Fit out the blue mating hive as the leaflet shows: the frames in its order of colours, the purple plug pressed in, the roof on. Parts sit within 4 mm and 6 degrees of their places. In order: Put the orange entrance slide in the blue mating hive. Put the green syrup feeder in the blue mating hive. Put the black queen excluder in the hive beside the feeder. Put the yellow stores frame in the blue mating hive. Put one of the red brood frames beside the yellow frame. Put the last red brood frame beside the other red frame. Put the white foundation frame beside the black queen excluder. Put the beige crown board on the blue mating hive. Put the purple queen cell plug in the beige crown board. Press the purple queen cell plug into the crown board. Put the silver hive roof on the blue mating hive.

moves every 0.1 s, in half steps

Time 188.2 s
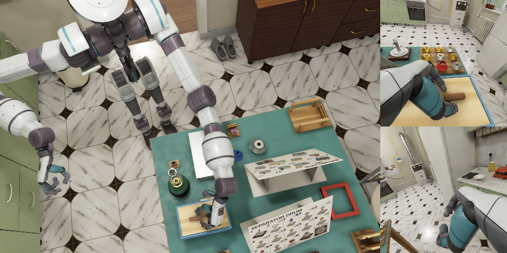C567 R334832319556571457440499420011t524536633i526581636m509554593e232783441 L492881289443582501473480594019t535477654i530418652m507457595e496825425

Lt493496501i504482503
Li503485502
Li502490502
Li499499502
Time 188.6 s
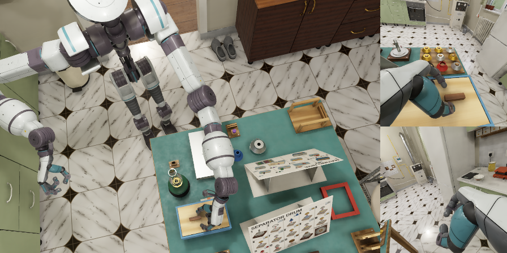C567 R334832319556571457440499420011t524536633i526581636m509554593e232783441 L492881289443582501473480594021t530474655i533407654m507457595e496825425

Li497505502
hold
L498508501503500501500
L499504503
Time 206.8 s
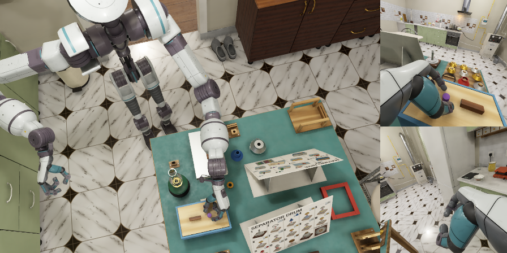C567 R334832319556571457440499420011t524536633i526581636m509554593e232783441 L502881293455577455433504574013t529470654i529415655m507457595e503854453

hold
hold
hold
hold
L500506500
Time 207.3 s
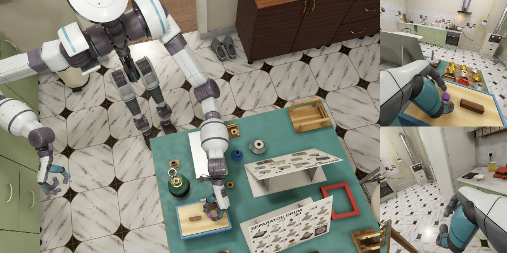C567 R334832319556571457440499420011t524536633i526581636m509554593e232783441 L502881294455577455433505574012t529469654i529415655m507457595e503854453

L500506500
hold
hold
Lt500491500i500509500
hold
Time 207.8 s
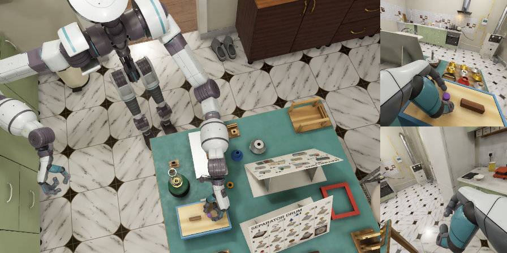C567 R334832319556571457440499420011t524536633i526581636m509554593e232783441 L502881293455577455433504574012t529469654i529415655m507457595e503854453

Li500509500
hold
Lt499497500i501507499
Lt499495499i501509498
L498504501t499494499i501511497
Lt499493499i500512497
Lt499492498i499513496
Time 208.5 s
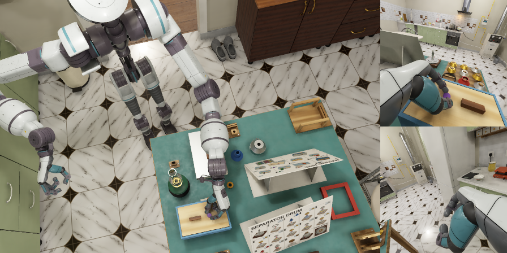C567 R334832319556571457440499420011t524536633i526581636m509554593e232783441 L502881293455577455433504574000t530461654i531424656m507457595e503854453

Lt501491498i497514495
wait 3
L499502503
L499500503
L498496501
hold
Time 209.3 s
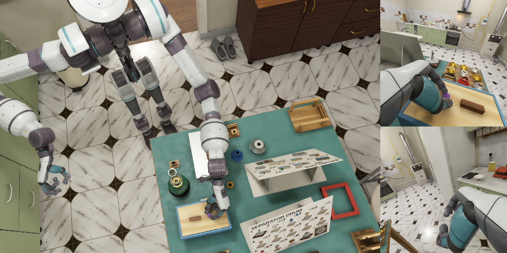C567 R334832319556571457440499420011t524536633i526581636m509554593e232783441 L502881293455577455433504575000t529461654i528424655m507457595e503854452

L499496503
L499496503
hold
hold
L499502503
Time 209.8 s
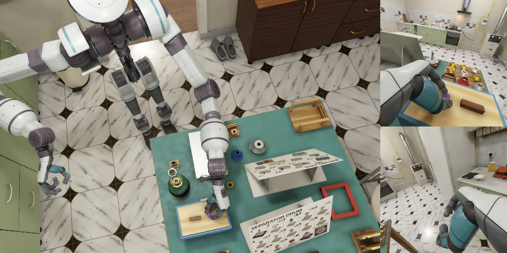C567 R334832319556571457440499420011t524536633i526581636m509554593e232783441 L502881293455577455433504575000t529461654i528425655m507457595e503854452

L499504503
L499506503
L499504503
L499504503
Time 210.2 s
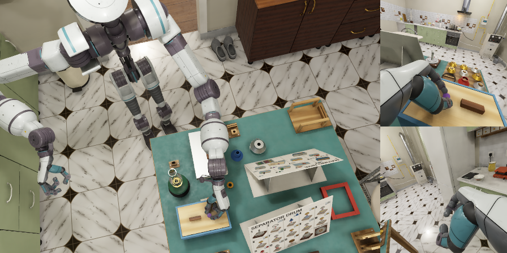C567 R334832319556571457440499420011t524536633i526581636m509554593e232783441 L502881293455577455433505575000t529461654i528424655m507457595e503854452

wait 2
Lt505516499i500491500
Lt509515499i499492500
Lt511516498i499492499
Lt500506500i500493500
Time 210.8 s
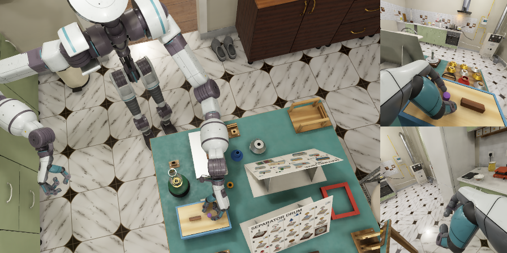C567 R334832319556571457440499420011t524536633i526581636m509554593e232783441 L502882294455577455433504575015t536473654i528418655m507457595e503854453

Lt494498500i501496500
Lt492494501i502499501
Lt495494500i502501500
hold
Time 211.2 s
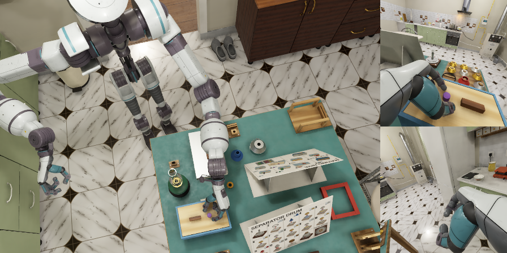C567 R334832319556571457440499420011t524536633i526581636m509554593e232783441 L502881294455577455433504574015t531472654i529414655m507457595e503854453

Lt499498500
hold
Lt500499500
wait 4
L500498500
hold
hold
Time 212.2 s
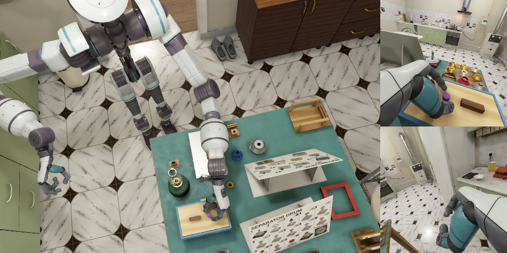C567 R334832319556571457440499420011t524536633i526581636m509554593e232783441 L502881294455577455433504574013t530469653i530415655m507457595e503854453

hold
L500488500
L500474500
L500456500
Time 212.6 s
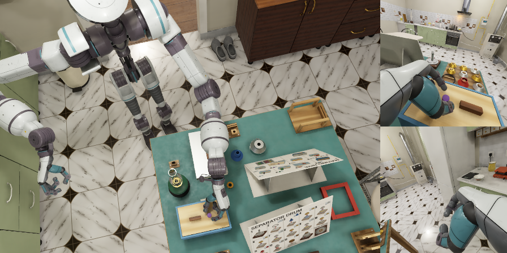C567 R334832319556571457440499420011t524536633i526581636m509554593e232783441 L502879294455577455433505574013t530469653i530415655m507457595e503854452

L500448507500498500500
L500444532500490500500
L497452560502482499500
L494472591502474499500
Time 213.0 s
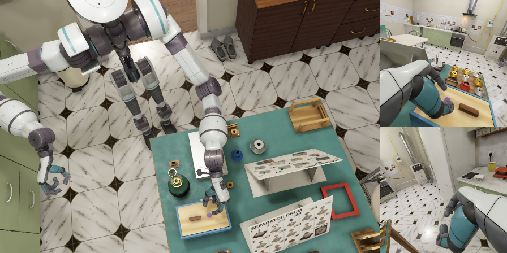C567 R334832319556571457440499420011t524536633i526581636m509554593e232783441 L502868299458578453429505570013t530469653i530414655m507457595e505856457

L490486606500468500500e497560584
L489504616500466500500
L488512614500466500500
L489522612501466502500
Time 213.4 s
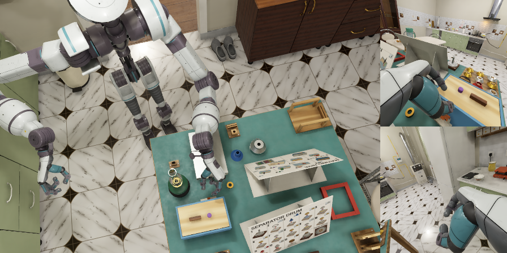C567 R334832319556571457440499420011t524536633i526581636m509554593e232783441 L501867321470577443415505552013t530469653i530414655m507457595e503869474

L489528612501466502500e467554583
L488532610502468499500
L490534610502468499500
L489536609502468499500e457542580
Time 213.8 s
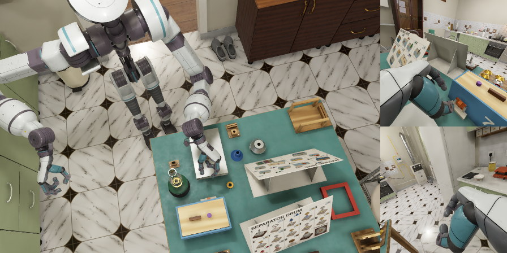C567 R334832319556571457440499420011t524536633i526581636m509554593e232783441 L499873346485576437404505528013t530469653i530414655m507457595e496879492

L487538608502468499500e457538580
L488538607502470499500e456534581
L488542607503470501500e453530580
L488540607503470501500e453526580
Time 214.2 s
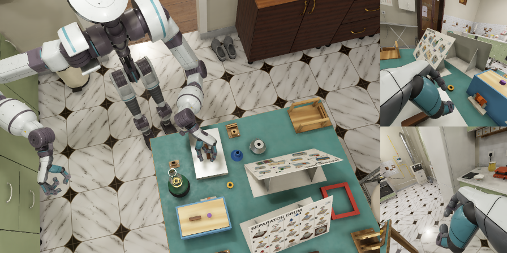C567 R334832319556571457440499420011t524536633i526581636m509554593e232783441 L498879365497576435401505510013t530469653i530414655m507457595e487886509

L488538607502470499500e453522580
L490538606502472499500e454518582
L491534600502474499500e457512580
L492528588502480499500e465508570
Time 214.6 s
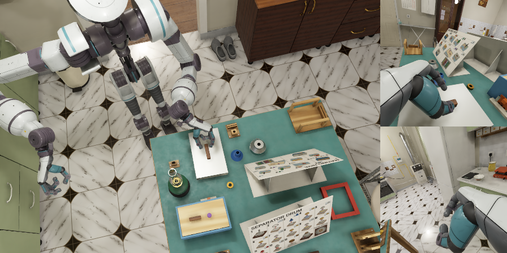C567 R334832319556571457440499420011t524536633i526581636m509554593e232783441 L497886389510576436401505489013t530469653i530414655m507457595e479890525

L492522573502484499500e472504558
L495518554503488501500e478502542
L498510536502492499500e485500527
L498508518e492500513
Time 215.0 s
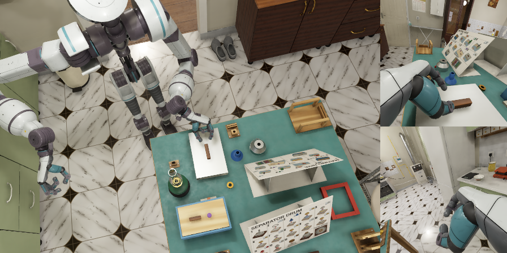C567 R334832319556571457440499420011t524536633i526581636m509554593e232783441 L496889399515576437402505483013t530469653i530414655m507457595e474890535

L497504507500498500500e498502504
hold
hold
hold
L503506491
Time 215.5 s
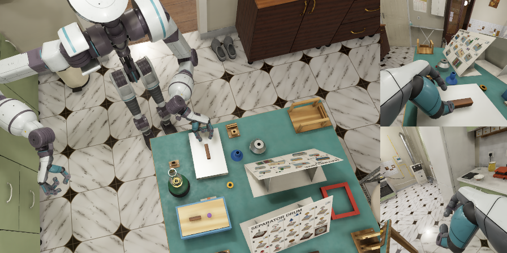C567 R334832319556571457440499420011t524536633i526581636m509554593e232783441 L496889399515576437402505482013t530469653i530414655m507457595e474890536

L504512478501500502500
L507518464
L507522454501500502500
L508526448e502502457
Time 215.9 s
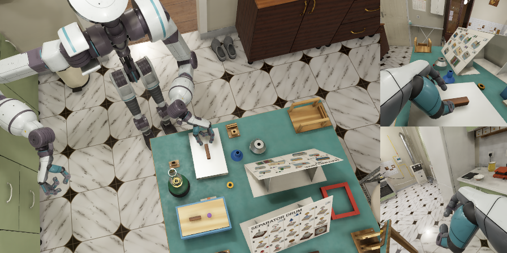C567 R334832319556571457440499420011t524536633i526581636m509554593e232783441 L497893393515577437402504482013t530469653i530414655m507457595e473891530

L508528448499500503500
L507530464
L504532481
L500528493
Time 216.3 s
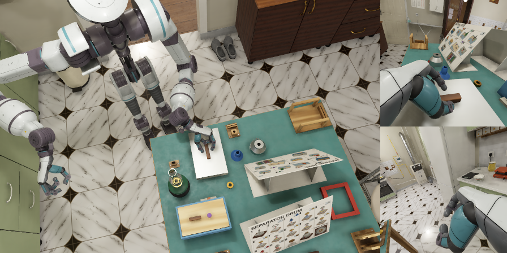C567 R334832319556571457440499420011t524536633i526581636m509554593e232783441 L499899385514577437402503482013t530469653i530414655m507457595e473892524

L499522498
L498514501
hold
hold
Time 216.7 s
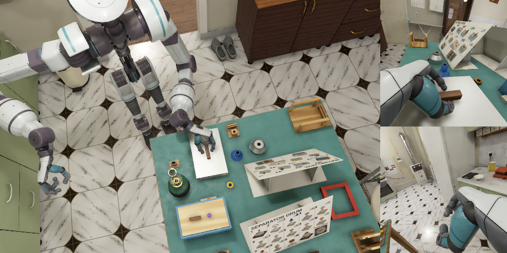C567 R334832319556571457440499420011t524536633i526581636m509554593e232783441 L498902384514577437402503482013t530469653i530414655m507457595e472892525

Lt499492500i500508500m501499499
Lt499487500i501509500
Li500510499
Li500512498
